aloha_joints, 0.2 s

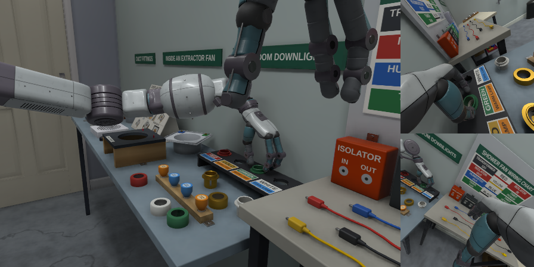R joints 41 108 10 132 91 -66 48, 551 -369 356, 0 0 -100, 100 0 0, 119, tips 21 -14 152, 30 130 154, 6 130 155. L joints 100 22 -58 62 90 -74 -48, 898 38 76, -1 -2 -100, -19 98 -2, 45, tips 22 -24 153, 30 -89 155, 6 -91 154. Torso joints 384. Base. Camera 332 -561 379, 49 83 -25, 86 -50 1
[1.738, 0.390, -1.019, 1.090, 1.570, -1.299, -0.841, 0.38, 0.022, -0.024, 0.153, 0.030, -0.089, 0.155, 0.006, -0.091, 0.154, 0.719, 1.893, 0.169, 2.303, 1.580, -1.146, 0.831, 1.00, 0.021, -0.014, 0.152, 0.030, 0.130, 0.154, 0.006, 0.130, 0.155, 0.384, 0.000, 0.000, 0.000]

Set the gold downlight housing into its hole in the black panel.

[1.741, 0.391, -1.017, 1.092, 1.571, -1.302, -0.837, 0.34, 0.022, -0.027, 0.153, 0.030, -0.088, 0.155, 0.006, -0.088, 0.154, 0.719, 1.892, 0.167, 2.303, 1.579, -1.146, 0.831, 1.00, 0.021, -0.014, 0.152, 0.030, 0.130, 0.154, 0.006, 0.130, 0.155, 0.384, 0.000, 0.000, 0.000]
